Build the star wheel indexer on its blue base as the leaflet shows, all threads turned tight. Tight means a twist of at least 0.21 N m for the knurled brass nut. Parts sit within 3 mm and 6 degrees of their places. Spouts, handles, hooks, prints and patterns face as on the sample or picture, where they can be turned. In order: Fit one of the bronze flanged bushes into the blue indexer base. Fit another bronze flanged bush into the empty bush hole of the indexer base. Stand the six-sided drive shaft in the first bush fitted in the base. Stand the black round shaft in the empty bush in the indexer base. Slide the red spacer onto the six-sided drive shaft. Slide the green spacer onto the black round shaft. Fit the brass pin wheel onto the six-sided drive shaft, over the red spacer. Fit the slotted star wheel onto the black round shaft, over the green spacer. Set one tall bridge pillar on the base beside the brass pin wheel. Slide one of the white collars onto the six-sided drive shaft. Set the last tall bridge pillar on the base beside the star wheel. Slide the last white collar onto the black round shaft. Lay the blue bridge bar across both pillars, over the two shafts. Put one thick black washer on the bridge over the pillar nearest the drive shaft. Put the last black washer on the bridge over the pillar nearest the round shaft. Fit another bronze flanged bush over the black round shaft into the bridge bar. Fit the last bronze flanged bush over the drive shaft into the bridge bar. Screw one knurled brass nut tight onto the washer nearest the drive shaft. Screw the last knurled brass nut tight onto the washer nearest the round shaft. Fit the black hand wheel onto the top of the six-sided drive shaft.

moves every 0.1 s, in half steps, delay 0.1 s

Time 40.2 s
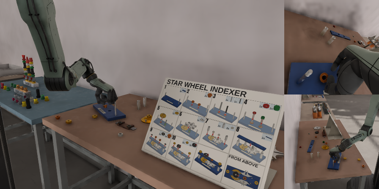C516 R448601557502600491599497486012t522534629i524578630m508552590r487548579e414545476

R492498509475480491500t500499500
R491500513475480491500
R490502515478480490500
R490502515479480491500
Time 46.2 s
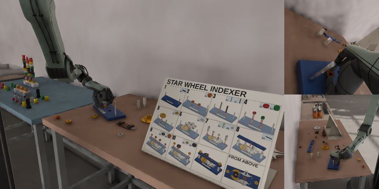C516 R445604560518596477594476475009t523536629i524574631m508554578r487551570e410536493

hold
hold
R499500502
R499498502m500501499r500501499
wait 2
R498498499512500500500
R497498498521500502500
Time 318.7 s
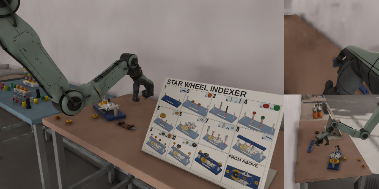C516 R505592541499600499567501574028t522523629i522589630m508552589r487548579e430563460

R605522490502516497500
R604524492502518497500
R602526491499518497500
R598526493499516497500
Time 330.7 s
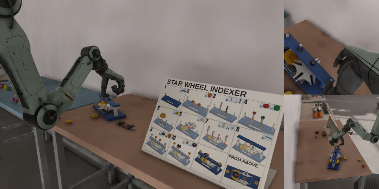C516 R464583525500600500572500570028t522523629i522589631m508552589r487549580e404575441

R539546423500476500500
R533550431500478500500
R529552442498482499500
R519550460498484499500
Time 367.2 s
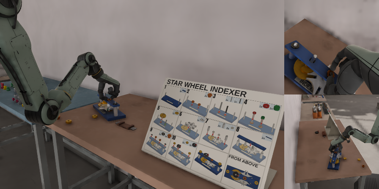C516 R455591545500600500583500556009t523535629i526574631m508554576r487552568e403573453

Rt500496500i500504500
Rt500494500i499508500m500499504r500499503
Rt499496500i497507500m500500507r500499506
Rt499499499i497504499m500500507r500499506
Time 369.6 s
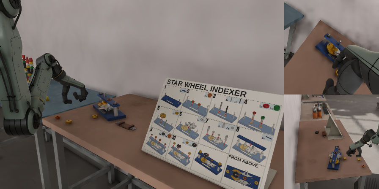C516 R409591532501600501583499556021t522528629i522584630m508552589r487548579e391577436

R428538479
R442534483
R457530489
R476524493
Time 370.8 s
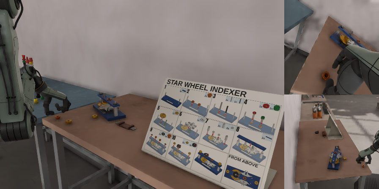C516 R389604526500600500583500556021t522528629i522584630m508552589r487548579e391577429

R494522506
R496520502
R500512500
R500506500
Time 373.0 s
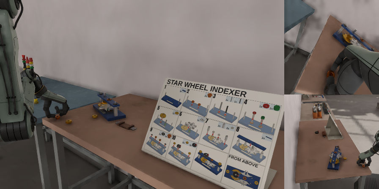C516 R388608527500600500583500556008t522536629i524574631m508552585r487548576e391577429

Rt500506498i501492497m500500497r500501497
hold
Rt501507497i502491496m500501497r500501497
hold
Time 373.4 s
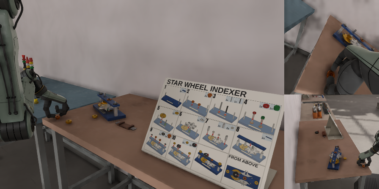C516 R388608527500600500583500556009t522535629i524574631m508553581r487550572e391577429

Rt501508496i502490495m500501497r500501498
hold
Rt500510496i502489495m500500498r500501498
R502496501
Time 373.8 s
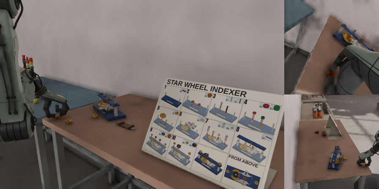C516 R388608527500600500583500556009t523536629i524574631m508554578r487551570e391577429

R504486501
R514472507500496500500
R531462518500494500500
R551456531500494500500m500501499r500500499
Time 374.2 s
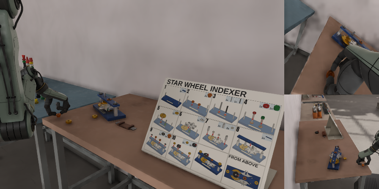C516 R390604528500600500582500558009t523535629i525573631m508554577r487551568e391577430

R569452541500492500500
R580450546500490500500
R585452546501490498500
R586454547501490498500
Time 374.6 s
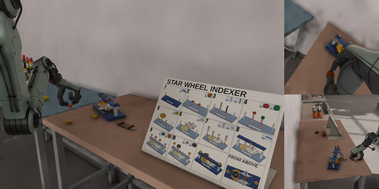C516 R406594538499600500578501563009t523535629i525573631m508555576r487551567e391577438

R585456549501488498500
R585458549501488498500
R587460550501490498500
R585464549501492498500
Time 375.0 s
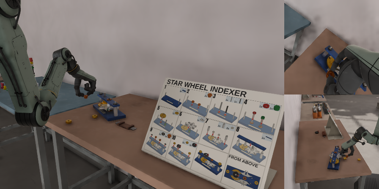C516 R425584548500600499572501570009t523535629i525573631m508555576r487551567e395574451

R580468546501492498500
R572476540501492498500
R560486532501492498500
R541496522
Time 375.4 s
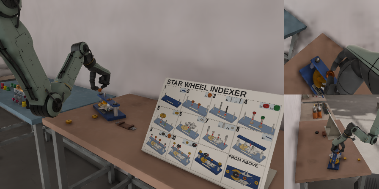C516 R442578558500600499567501574009t523535629i525573631m508555576r487551567e403569464

R523506513503498499500
R510508507
hold
hold
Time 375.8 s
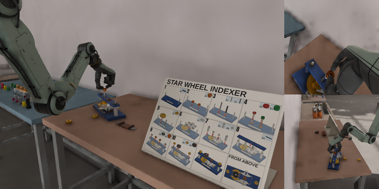C516 R447579561500600500566500575009t523535629i525573631m508555576r487551567e406568466

hold
R498508499
R497516501
R497520501
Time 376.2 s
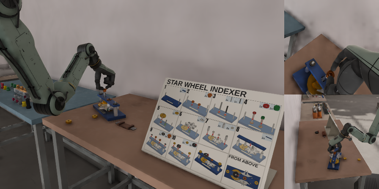C516 R447580561500600500566500575009t523535629i525573631m508555576r487551567e406568466

R500516500
R500508500
hold
hold
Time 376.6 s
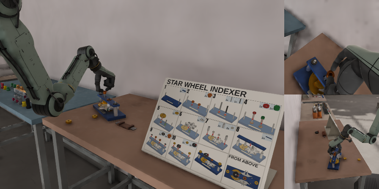C516 R446583561500600500566500575009t523535629i525573631m508555576r487551567e405569464

R500506500
R500514500
R501520498
R501522498
R500518500
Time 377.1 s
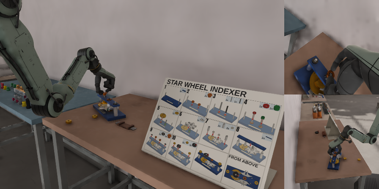C516 R446586561500600500566500575009t523535629i525573631m508555576r487551567e405569463

R499512502
R497506505500498500500
R494506506
R497504508
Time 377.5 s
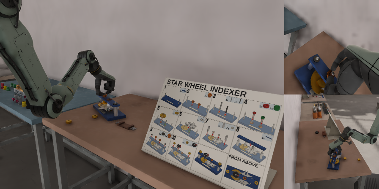C516 R446588561500600500565500576009t523535629i524573631m508555576r487551567e405570462

R503504507
R508504503
R509504501
R509504497
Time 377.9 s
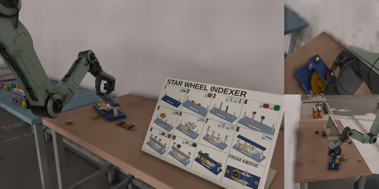C516 R446589561500600500565500576009t522535630i525573631m508555576r487551567e405569463

R509504494
R506502492
R499502490
R494502494
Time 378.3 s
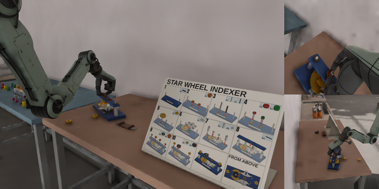C516 R447589560500600500565500576009t523535630i525573631m508555576r487551567e405570462

R491502496
R490502501
R491502503
R493502507
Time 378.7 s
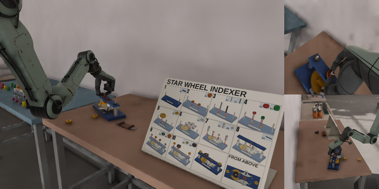C516 R446589560500600500565499576009t522535630i524573631m508555576r487551567e404570461

R497502508
R501504503
R506504499
hold
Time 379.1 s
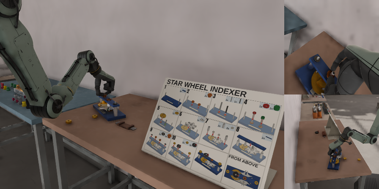C516 R446589561500600500565500576009t522535629i524573631m508555576r487551567e405570462

R503504499
hold
hold
R500510500t502514493i502486492
R500514500t502515493
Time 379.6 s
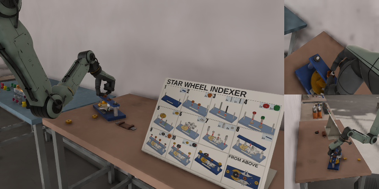C516 R446589561500600501565499576009t522535629i524573631m508555576r487551567e405570462

R500518500i502485492
R500524500
R500526500
R500528500
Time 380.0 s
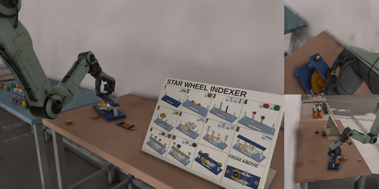C516 R446590561500600501565499576009t522535629i524573631m508555576r487551567e405570461

R500528500
R500532500
R500534500
hold
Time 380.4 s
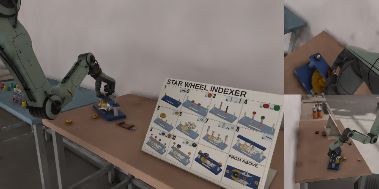C516 R446591561500600502565498576009t522536628i524574630m508555576r487551567e404570460

R499532502
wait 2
R500520500
R500510500
R500504500
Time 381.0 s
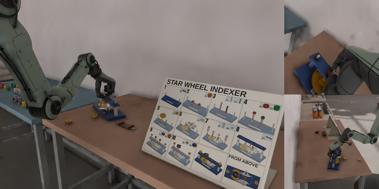C516 R446591561500600502565498576009t522535628i524574630m508555576r487551567e404570460

R500498500
R500498500
hold
hold
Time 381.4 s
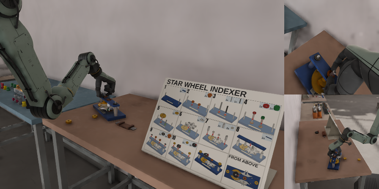C516 R447591561500600500565500576009t522535629i524573631m508555576r487551567e405570461

Rt501508497i502492497
Rt500500499i500499500
Rt500499500i500501500
hold
Rt500498500i500502500
hold
Rt500495500i499505500m500500501r500500501
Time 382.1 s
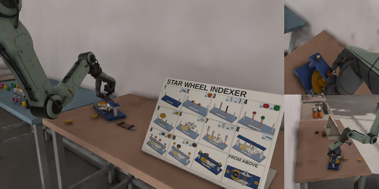C516 R446591561500600500565500576012t522534629i524575631m508555576r487551567e405570461

Rt500495500i499508499m500499506r500498506
Rt500497500m500500507r500499506
Rt500500499m500500507r500499507
Rt500501500m499499506r500499506
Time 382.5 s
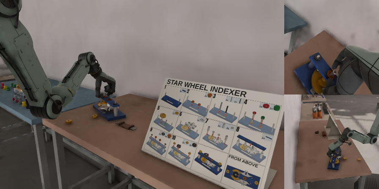C516 R447591561500600500565500576020t522529629i523583630m508554583r487550574e405570461

Rt500501500m499499505r500499505
Rm500499504r500499503
hold
hold
R500492500t500498500i500502500
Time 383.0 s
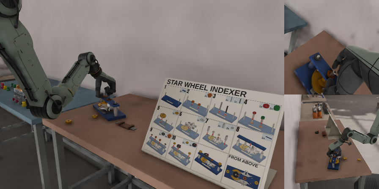C516 R447591561500600500565500576019t522530629i523583630m508553589r487548579e405570461

R500482500
R500468500
R500458500
R500458500
